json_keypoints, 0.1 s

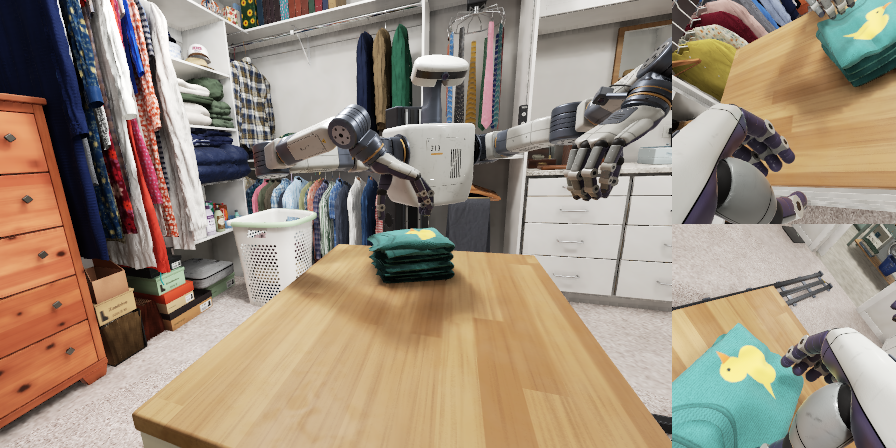R 382 -327 149, 2 5 -100, 27 96 6, 80, tips 15 -1 125, 21 94 126, 4 94 125, -13 95 122, -27 95 107. L 626 -99 198, 0 -1 -100, 23 97 0, 28, tips 15 -26 124, 21 -69 126, 4 -69 125, -12 -68 121, -28 -71 109. Base. Camera 964 -697 282, -92 33 -22, 35 94 -5
{"right": {"points": [379.7, -333.9, 269.2, 368.2, -375.7, 146.6, 395.2, -279.3, 152.1], "thumb": [14.9, -1.2, 124.7], "index": [21.0, 94.1, 125.6], "middle": [3.8, 94.0, 125.1], "ring": [-12.8, 94.6, 121.6], "little": [-27.3, 95.3, 106.9]}, "left": {"points": [625.5, -98.3, 317.9, 631.2, -75.5, 197.7, 620.2, -122.3, 198.0], "thumb": [15.4, -25.5, 124.3], "index": [20.8, -68.6, 125.5], "middle": [3.9, -68.7, 125.3], "ring": [-12.4, -68.5, 121.4], "little": [-27.6, -70.7, 109.2]}, "base": [0.0, 0.0, 0.000]}

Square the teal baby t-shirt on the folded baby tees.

{"right": {"points": [374.4, -350.9, 291.2, 361.3, -393.7, 169.2, 390.7, -298.2, 173.5], "thumb": [15.0, -1.1, 124.7], "index": [20.9, 94.4, 125.6], "middle": [3.9, 94.1, 125.1], "ring": [-12.8, 94.8, 121.6], "little": [-27.2, 96.1, 106.2]}, "left": {"points": [625.3, -98.4, 318.0, 631.0, -75.6, 197.9, 620.0, -122.4, 198.1], "thumb": [15.3, -25.6, 124.3], "index": [20.8, -69.2, 125.6], "ring": [-12.4, -68.6, 121.4], "little": [-27.6, -70.4, 108.8]}}
